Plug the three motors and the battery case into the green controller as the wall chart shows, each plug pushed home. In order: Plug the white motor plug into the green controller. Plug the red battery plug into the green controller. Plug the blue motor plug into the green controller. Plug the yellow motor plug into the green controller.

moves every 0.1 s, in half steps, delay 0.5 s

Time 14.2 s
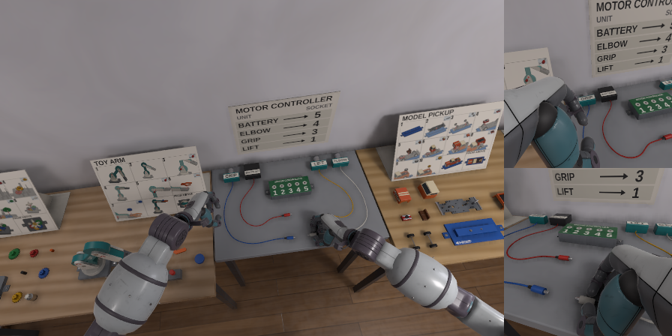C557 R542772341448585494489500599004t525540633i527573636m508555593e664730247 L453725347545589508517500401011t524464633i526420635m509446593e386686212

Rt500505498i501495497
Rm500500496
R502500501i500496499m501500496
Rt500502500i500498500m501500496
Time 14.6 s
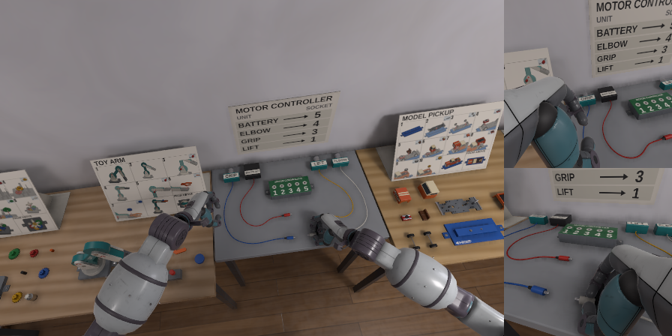C557 R542772341448585494489500599001t525541633i527570636m508555593e664730247 L453725347545589508517500401011t524464633i526420635m509446593e386686212

Rm500500496
R500498500m500500496
R500484500502498494500t501503499i501497498
R497468500506498489500t501505499i501496498m500501497
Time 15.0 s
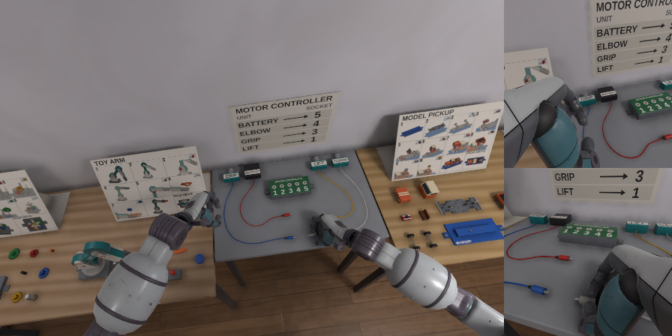C557 R542772341448585494489500599000t525542632i527569635m508554589e664730246 L453725347545589508517500401011t524464633i526420635m509446593e386686212

R495458506506496485500i501495498m500501497
R492458514507496480500
R490454527509494474500t500505498
R486454535510494470500t500506497i501494497m500501499
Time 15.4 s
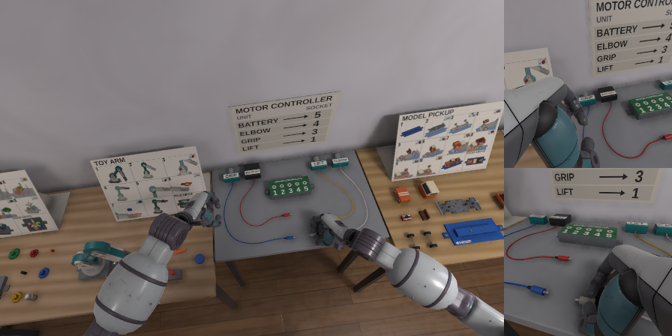C557 R542772341449586494489500599000t524542633i527569636m509554584e664729247 L453725347545589508517500401011t524464633i526420635m509446593e386686212

R484452541513494467500t500507497i501493496m500501499
R484454541511494466500
R486456542512494464500t501508496i502492495m500500499e457484583
R483456545514494465500t501509496i502491495
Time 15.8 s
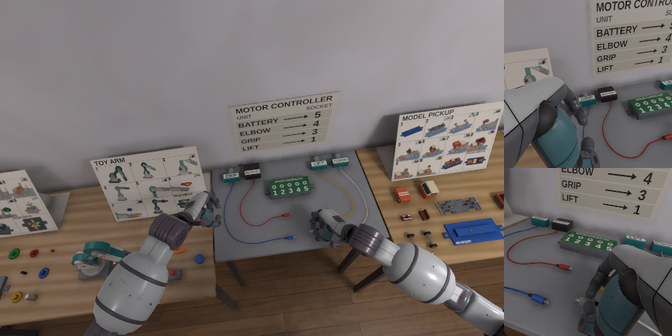C557 R541763344460592498486496599000t525543634i527569636m509555580e662729252 L453725347545589508517500401011t524464633i526420635m509446593e386686212

R482462547513494467500
R482468547511494466500
R481474548512494464500t501507497i501492496
R480478550514492465500t501508496i501492495
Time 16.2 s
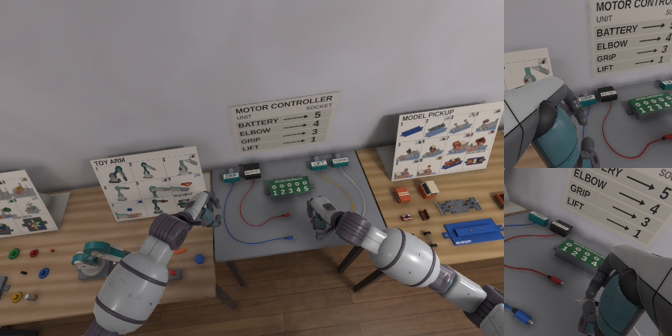C557 R539753353483598505480491598000t525543634i527569636m509556579e654728267 L453725347544589508517500401011t524464633i526420635m509446593e386686212

R480484553513492467500i501493496e453472562
R481488556513494467500t500507497e453470559
R479492557513494467500t500504498i501496498e451470555
R477496558513494467500t500505497i501495497
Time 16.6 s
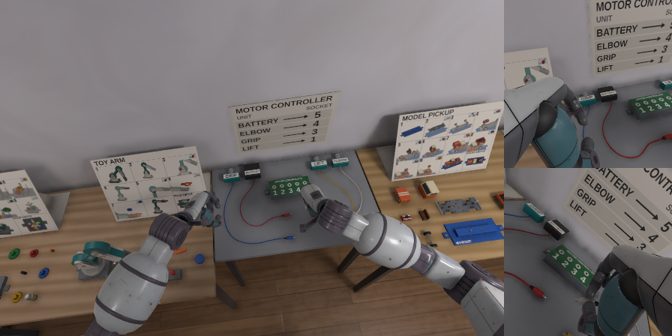C557 R537746363508599514473488596000t525543634i528569636m509556579e644724283 L453725347544589508517500401011t524464633i526420635m509446593e386686212

R478498559514494465500t500506497i501494497
R478500556514492468500i501493496
R481506551514492468500t501508497
R486514545513494470500t501508496i502492495
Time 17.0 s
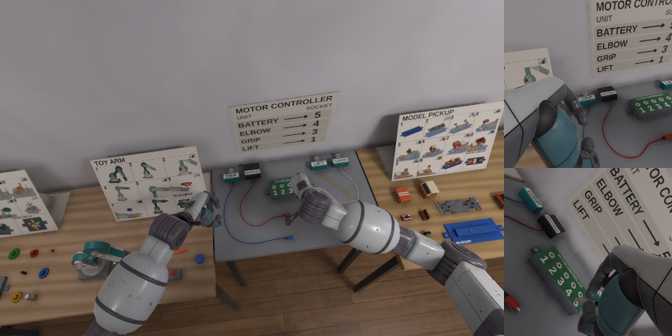C557 R533742375531592525465487593000t525543634i527569636m509556579e633719296 L453725347544589508517500401011t524464633i526420635m509446593e386686212

R489522534512494471500t501509496e469482521
R495532524512494471500i502491495
R498544513510494473500
R502550507509494474500
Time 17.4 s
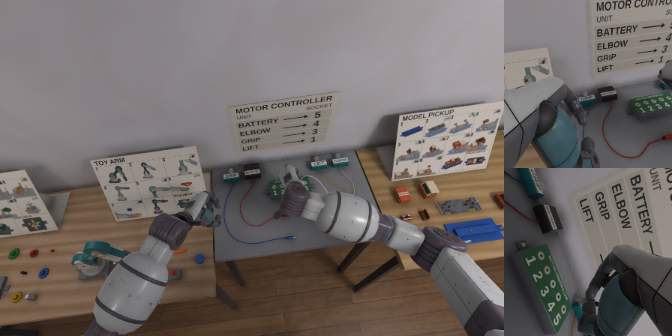C557 R530741388551578535457488590000t525543633i527569636m509556579e622713306 L453725347544589508517500401011t524464633i526420635m509446593e386686212

R503544502508494479500t501507497i501493496
R503536500506496485500
R503520500503498492500t500504498i500496498
R500506500
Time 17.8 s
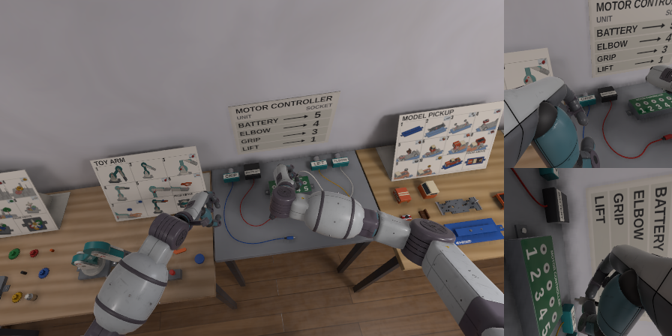C557 R528746396566561543452491587000t525543633i528569636m509556579e614709311 L453725347544589508517500401011t524464633i526420635m509446593e386686212

hold
Rm500500501
hold
R503502502496500499500i501495497
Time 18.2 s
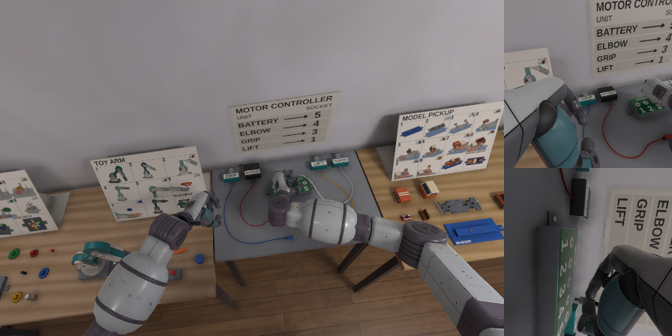C557 R529754396573549548448493585000t525543633i528569636m509556579e610711310 L453725347545589508517500401011t524464633i526420635m509446593e386686212

R505506504491500498500t500505498
R505508504490500500500m500500499
R503508502493500500500
R503508502496500499500e502494504
R502508501
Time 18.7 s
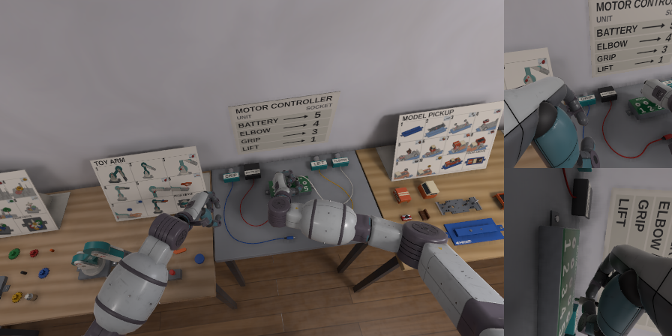C557 R529755396572549549448493585000t525543633i527569636m509556579e610711310 L453725347545589508517500401011t524464633i526420635m509446593e386686212

R500506500
R500508497
R500506500
R500506500t501506497i501494496
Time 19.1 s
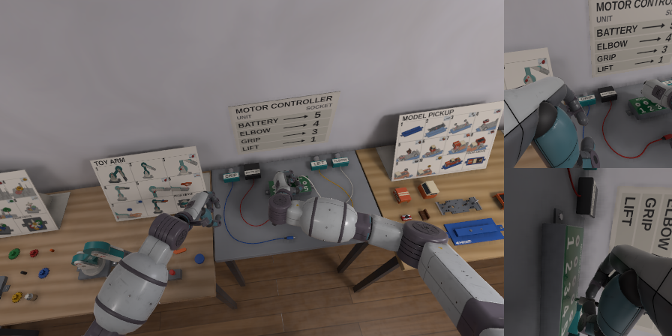C557 R530756397573551546448499585000t525543633i527569636m509556579e610711310 L453725347545589508517500401011t524464633i526420635m509446593e386686212

Rt502507497i502493496
Rt502508496i502492495
Rt502509496i502491495
Rt502510496i501490495
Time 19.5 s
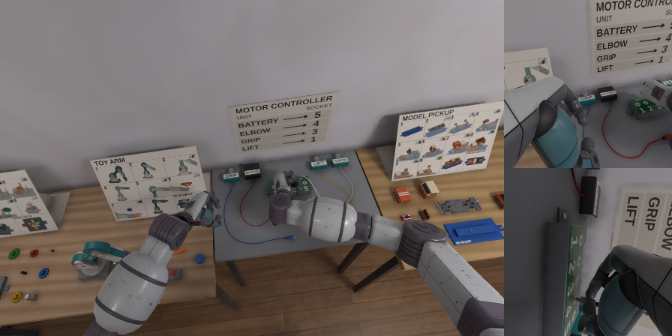C557 R530757397573551545448500585000t524543633i527569636m509556579e610710311 L453725347545589508517500401011t524464633i526420635m509446593e386686212

hold
Rt502513494i502487493
R501504498t503517492i503484490
Rt504517491i504483489
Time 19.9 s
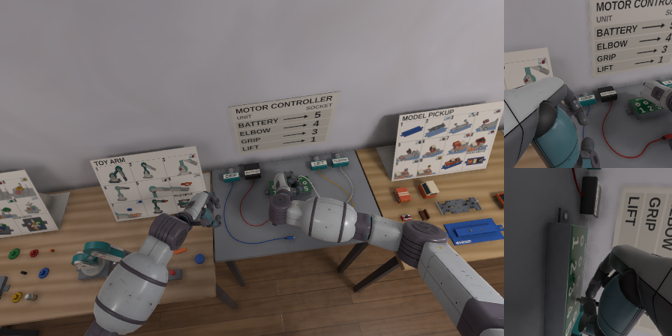C557 R530758397573551545447500585000t524543633i528569636m509556579e610710311 L453725347545589508517500401011t524464633i526420635m509446593e386686212

R501506498t504518491i504482489
R501508496
R501508496
R502512497
